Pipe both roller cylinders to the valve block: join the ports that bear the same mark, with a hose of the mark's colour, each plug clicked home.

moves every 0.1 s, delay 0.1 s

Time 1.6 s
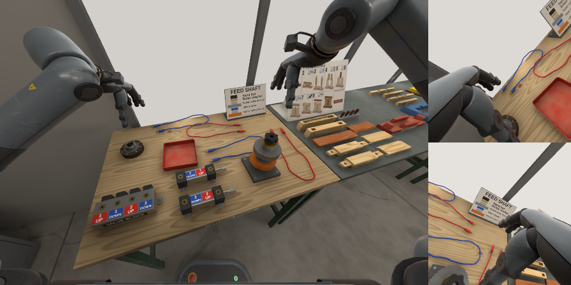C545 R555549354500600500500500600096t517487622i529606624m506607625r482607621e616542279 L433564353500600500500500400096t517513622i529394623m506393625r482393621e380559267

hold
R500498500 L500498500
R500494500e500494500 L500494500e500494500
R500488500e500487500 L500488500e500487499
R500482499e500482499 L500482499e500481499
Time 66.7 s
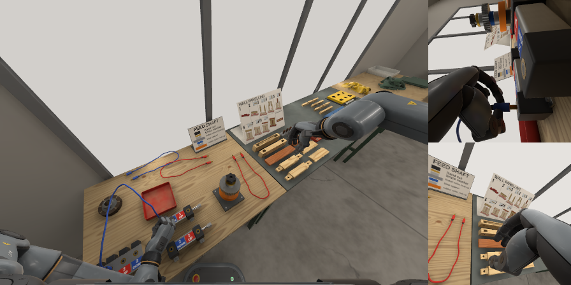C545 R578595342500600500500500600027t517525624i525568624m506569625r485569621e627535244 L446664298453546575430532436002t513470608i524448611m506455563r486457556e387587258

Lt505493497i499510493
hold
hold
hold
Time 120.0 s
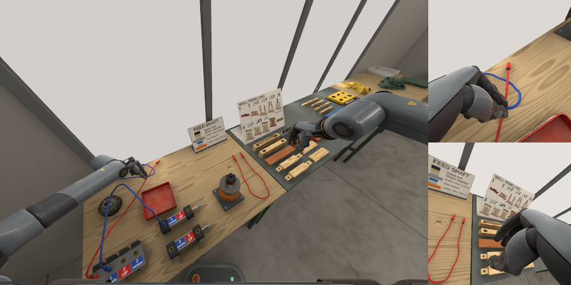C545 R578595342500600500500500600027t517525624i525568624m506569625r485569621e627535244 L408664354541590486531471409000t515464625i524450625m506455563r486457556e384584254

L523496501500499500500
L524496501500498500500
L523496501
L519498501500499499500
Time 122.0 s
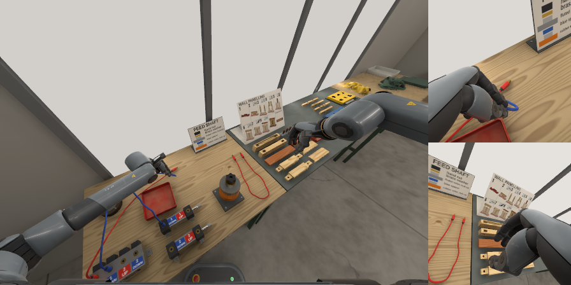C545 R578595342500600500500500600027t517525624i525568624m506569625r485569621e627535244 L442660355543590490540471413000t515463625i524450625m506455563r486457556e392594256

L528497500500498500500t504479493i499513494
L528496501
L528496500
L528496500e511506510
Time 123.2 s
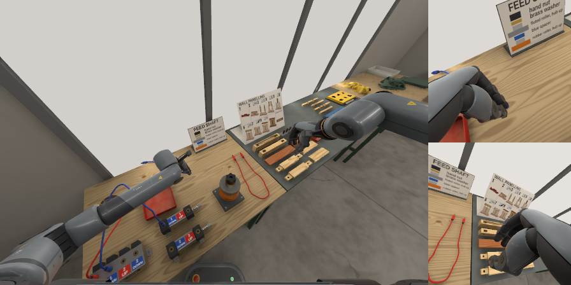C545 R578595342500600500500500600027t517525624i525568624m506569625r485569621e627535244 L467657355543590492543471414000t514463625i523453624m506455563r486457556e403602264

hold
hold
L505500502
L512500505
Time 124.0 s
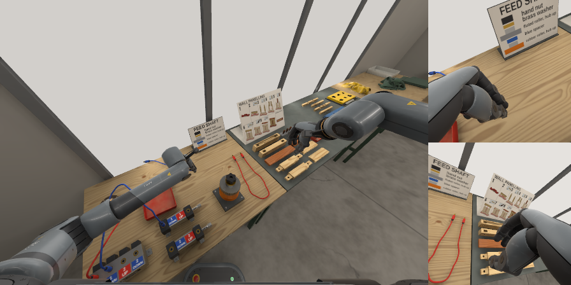C545 R578595342500600500500500600027t517525624i525568624m506569625r485569621e627535244 L476657359543590492544471415000t514463625i523453624m506455563r486457556e408603269

L524500510500496500500
L524500510500496500500
L524502511500496500500
L524502512501496500500
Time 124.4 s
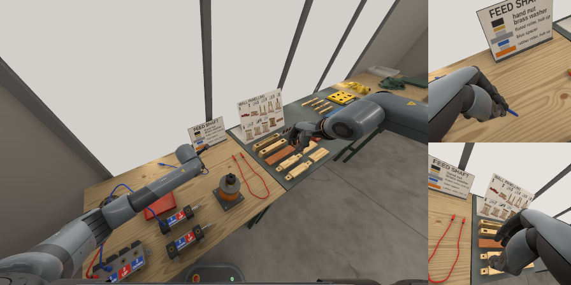C545 R578595342500600500500500600027t517525624i525568624m506569625r485569621e627535244 L486657364544590494549471418000t513458624i523458622m506455563r486457556e418605275

L523504511e520499514
L522504510500499500500
L518503508500499500500t505500500i501492503m500500501r500500501
L513503505m500501505r500501504
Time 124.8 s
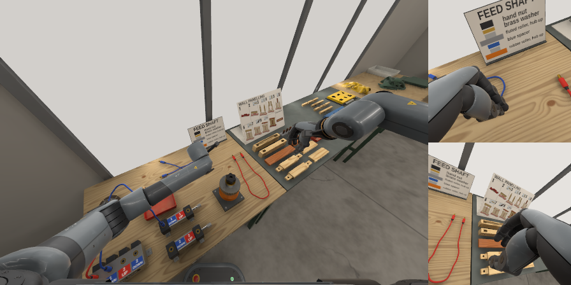C545 R578595342500600500500500600027t517525624i525568624m506569625r485569621e627535244 L496658369544590496551471419000t512457623i523458622m506455563r486457556e427605280

L507502503m500501508r500502507
Lt505494499i500501500m500501507
Lt505496499i500499500m500500503r500501503
Lt504497499
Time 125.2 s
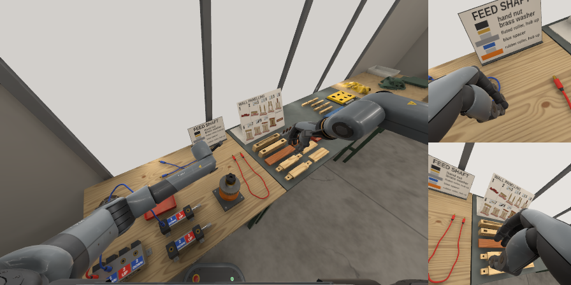C545 R578595342500600500500500600027t517525624i525568624m506569625r485569621e627535244 L499659370543590496551471419000t512457623i523454623m506456571r487459563e431605282

Lt503499499i500497501m500500501
Lt503497499i500499501m500500501
Lt503497499i500499501m500501500
Lt502503501i501490503
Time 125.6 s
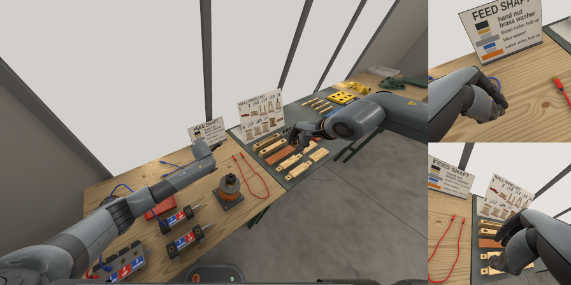C545 R578595342500600500500500600027t517525624i525568624m506569625r485569621e627535244 L499659370544590496551471419000t512458623i523453624m506456571r487459563e431605282

Lt501521503i502472505m500500501r500500501
Lt500535503i505452502m500500503r500500502
Lt501547499i505452498m500500504r500500503
Lt503535498m500500503r500500503
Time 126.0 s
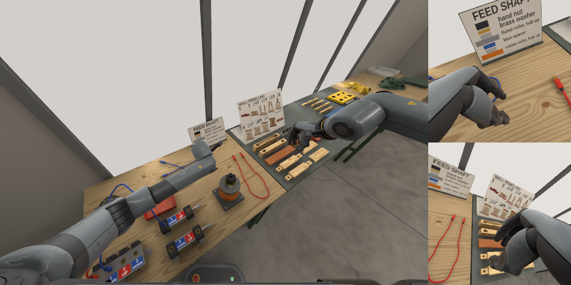C545 R578595342500600500500500600027t517525624i525568624m506569625r485569621e627535244 L499659370544590496551471419025t513481626i526422629m506457573r487460564e431605282

Lt503524496i502481496
Lt502512497i501489497
hold
hold
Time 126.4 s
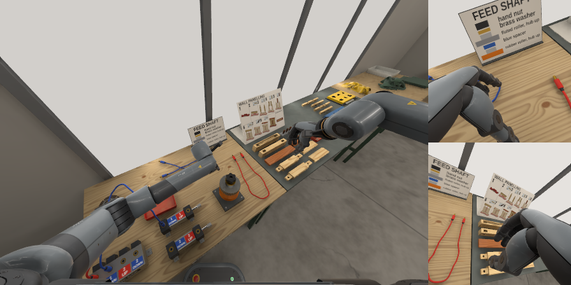C545 R578595342500600500500500600027t517525624i525568624m506569625r485569621e627535244 L499659370544590496551471419068t516511622i529397624m506456575r487460566e431605282

Lt501501500
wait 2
L499492499t501497501i500503501
L496484498t500492502i499508501
L488479496501498501500t500487502i499511501
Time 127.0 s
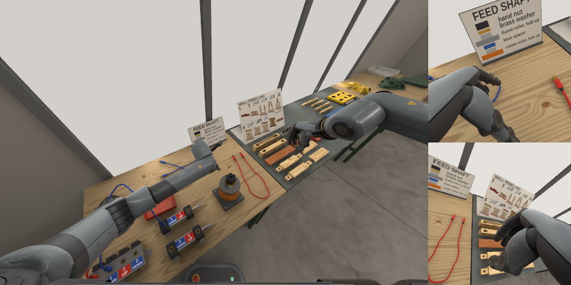C545 R578595342500600500500500600027t517525624i525568624m506569625r485569621e627535244 L499658369544590496552471419071t517513622i529395624m506456575r487459566e431605282

L480479493502497501500t500487501i499512500
L475483491502497501500i499512494
L471489489501498502500i499512489e476498488
L469492489501498502500i499512485e474498487
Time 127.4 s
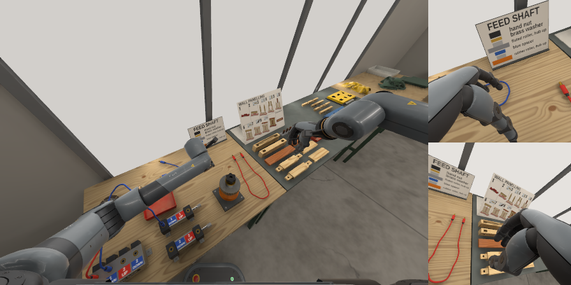C545 R578595342500600500500500600027t517525624i525568624m506569625r485569621e627535244 L491649367542591500555474420050t517499625i527410624m506456575r487459566e424605279

L468494489501497501500t499499496i499510489e476499484
L468496489501498501500t500495492i499510494e477499482
L468497489501498501500t500488484i499510498e478497482
L469498489501498501500t500489486i499505500
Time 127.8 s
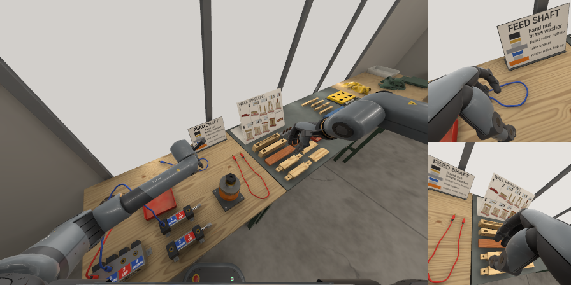C545 R578595342500600500500500600027t517525624i525568624m506569625r485569621e627535244 L477646363540591503558477422038t517495622i527425609m506456575r487459566e413604272

L469498489501498501500t500490490i500504500
L468499488501498502500t500490497
L468499489501497502500t500497500i500503500
L468499489501497501500t500499500i499504499m500500498r500500499
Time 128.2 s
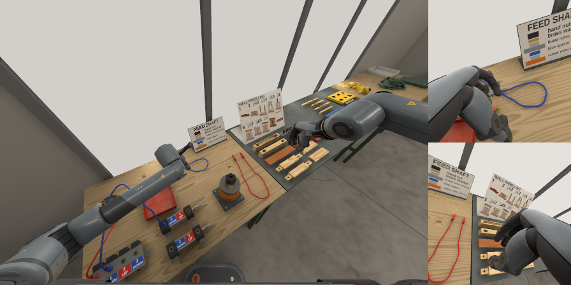C545 R578595342500600500500500600027t517525624i525568624m506569625r485569621e627535244 L463646358538592506561480423021t517481608i526432609m506456575r487459566e404603263

L468500489501498501500t500499500i500501500m500499500r500500501e480491481
L468500489501498502500t500496499i500499500e481489481
L470500489501497502500t500498499m500500501r500500501e484490481
L475500491t500498499i500502499m500500499r500500499
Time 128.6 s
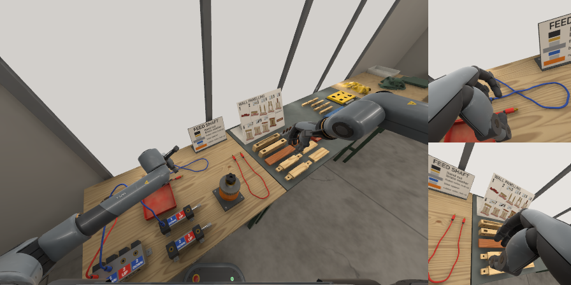C545 R578595342500600500500500600027t517525624i525568624m506569625r485569621e627535244 L449645353536593509564482425017t517478608i526434609m506456574r487460567e395599255

L482500494501499501500t500498500i500499500m500501500r500500499
L491500497
Lm500500501
hold
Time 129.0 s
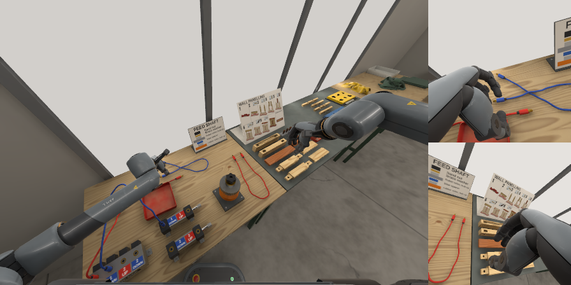C545 R578595342500600500500500600027t517525624i525568624m506569625r485569621e627535244 L441646350535593511566484427014t517476607i526433609m506456575r487460566e391596249

hold
hold
L500513504501502501500
L499529508502504503500
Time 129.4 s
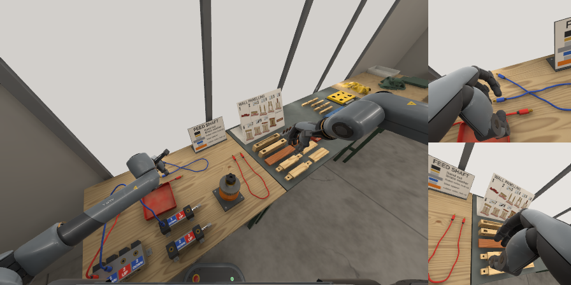C545 R578595342500600500500500600027t517525624i525568624m506569625r485569621e627535244 L441646350534593511566484427014t517475607i526432609m506456575r487460566e391596249

L499544512503507505500
L501552515504509506500e514512508
L505544514504508505500e515511510
L509529512504506504500e514510510
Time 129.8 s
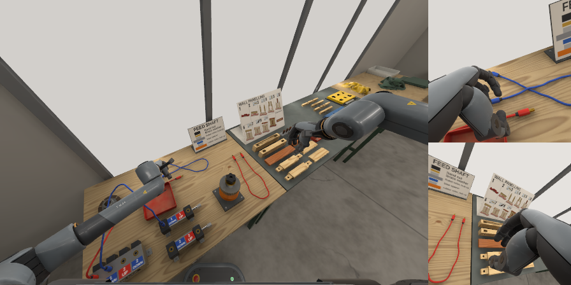C545 R578595342500600500500500600027t517525624i525568624m506569625r485569621e627535244 L440663355529595512559491420014t517475607i526432609m506456575r487460566e396601252

L507515507
hold
hold
hold
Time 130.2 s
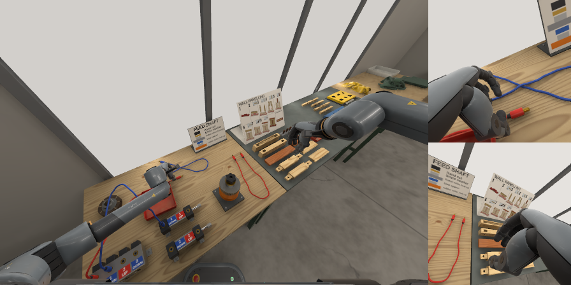C545 R578595342500600500500500600027t517525624i525568624m506569625r485569621e627535244 L443671359527595513555496417014t517475607i526432609m506456575r487460566e400603254

L499500500500501500500
hold
L503503500
L507508501
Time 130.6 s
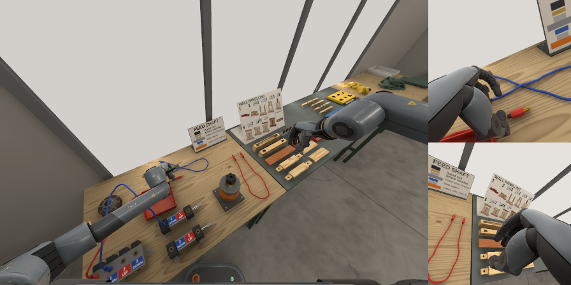C545 R578595342500600500500500600027t517525624i525568624m506569625r485569621e627535244 L443671359527595513554496416014t517475607i526432609m506456575r487460566e400603254

L510514502
L512521503
L510523502
L505520501
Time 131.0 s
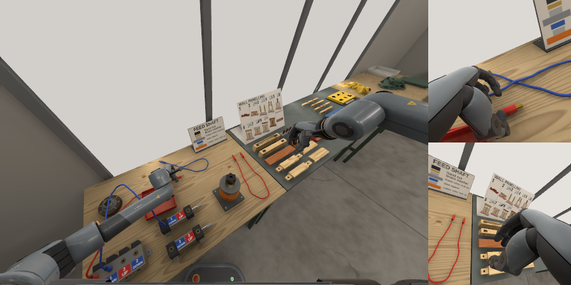C545 R578595342500600500500500600027t517525624i525568624m506569625r485569621e627535244 L447677359527595513554496416014t517475607i526432609m506456575r487460566e405606256

L501512500
L500505500
hold
hold
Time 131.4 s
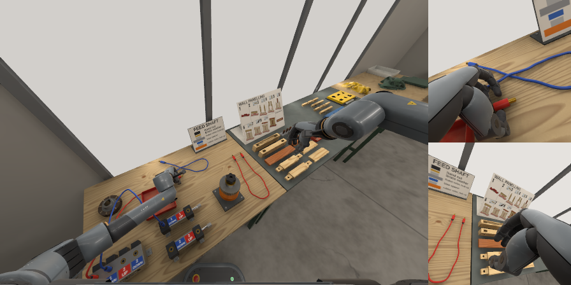C545 R578595342500600500500500600027t517525624i525568624m506569625r485569621e627535244 L448683360527595513554496416014t517475607i526432609m506456575r487460566e408608257

hold
L500500500500501500500
hold
L499500499500500500500
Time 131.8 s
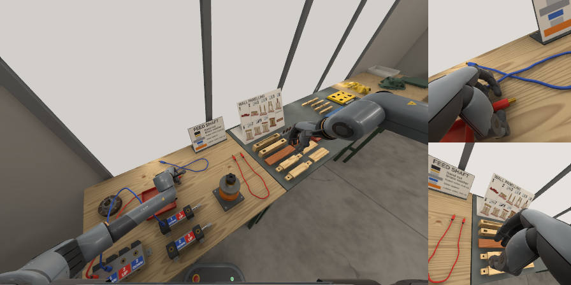C545 R578595342500600500500500600027t517525624i525568624m506569625r485569621e627535244 L448683360527595513554496416014t517475607i526432609m506456575r487460566e408608257

L499501499
hold
L500501500
L500502500
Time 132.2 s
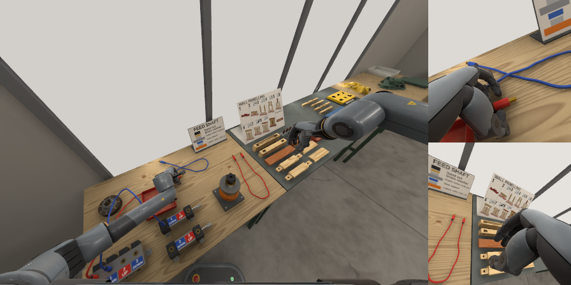C545 R578595342500600500500500600027t517525624i525568624m506569625r485569621e627535244 L448683360527595513554496416014t517475607i526432609m506456575r487460566e408608256

hold
L501501500t500495500i500505500
hold
L500501500
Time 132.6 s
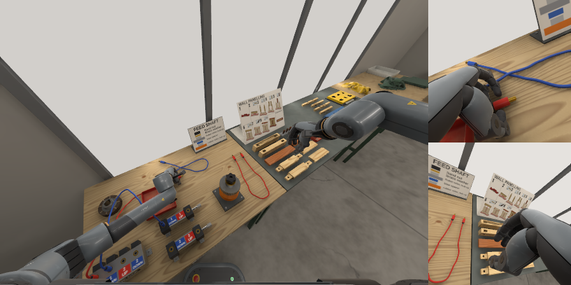C545 R578595342500600500500500600027t517525624i525568624m506569625r485569621e627535244 L448684360527595513554496416013t517474607i526433609m506456575r487460566e408609257

Li500505500
Li500505500
Lt500499500
Lt500498500i500505500
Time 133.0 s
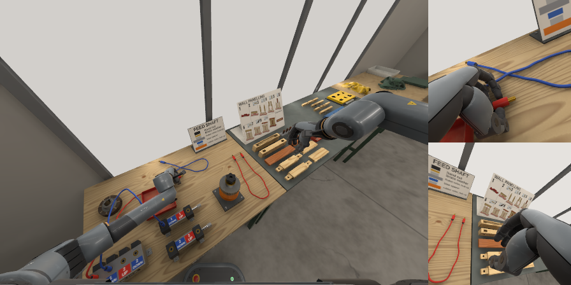C545 R578595342500600500500500600027t517525624i525568624m506569625r485569621e627535244 L448684360527595513554496416006t518470607i525439609m506456575r487460566e408609257

Lt500500501i500500501
Lt500496498i500505497m500500498r500500499
L500502500t501490495i499510493m500500497r500500497
Lt502485493i499515490
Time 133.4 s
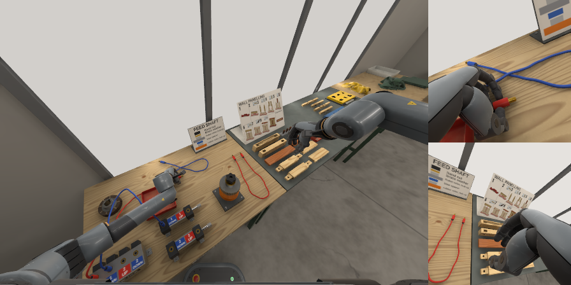C545 R578595342500600500500500600027t517525624i525568624m506569625r485569621e627535244 L448684360527595513554496416004t518470607i525442609m506456575r487460566e408609257

Li499513492m500500497r500500497
Lt502487496i499512494m500500497r500500497
Lt503486495i499513493m500500497
Lm500500497r500500497
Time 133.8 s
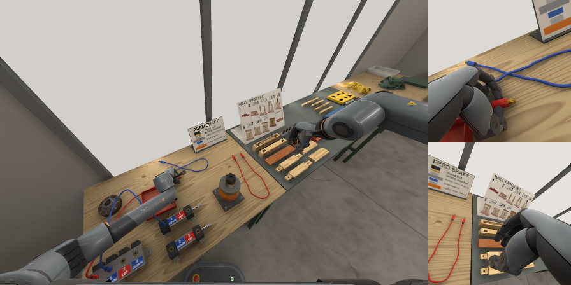C545 R578595342500600500500500600027t517525624i525568624m506569625r485569621e627535244 L448684360527595513554496416001t516467606i525444607m506456571r487459562e408609257

Li499514492m500500497r500500497
Lt504486494m500500497
Lm500500497r500499498
hold
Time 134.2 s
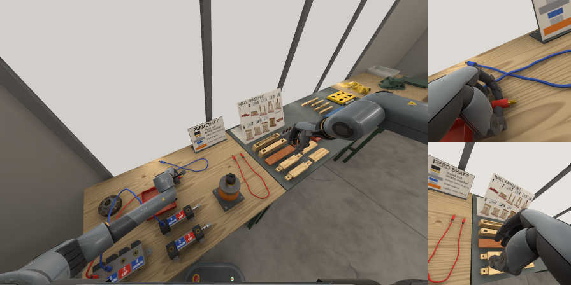C545 R578595342500600500500500600027t517525624i525568624m506569625r485569621e627535244 L448684360527595513554496416001t516467606i525444608m506456567r487459559e408609257

Lm500500497r500499498
hold
L500495500
L500486500
L501470498500502503500t503490496i499510494m500499499r500499499
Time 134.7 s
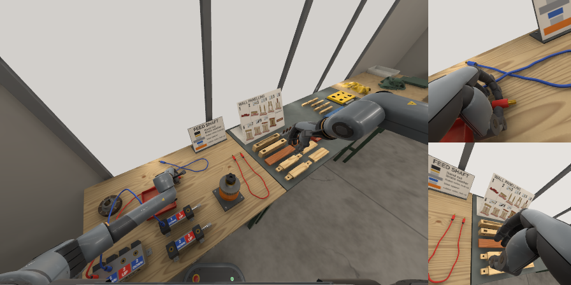C545 R578595342500600500500500600027t517525624i525568624m506569625r485569621e627535244 L448683359527595513554496416001t516467606i525444608m506456564r487458557e408609256

L503453493498506508500t503494498i499506496
L507449487497510514500e480482506
L510458482496514519500t503492497i499508495
L512469478496516523500t503490496i499510494
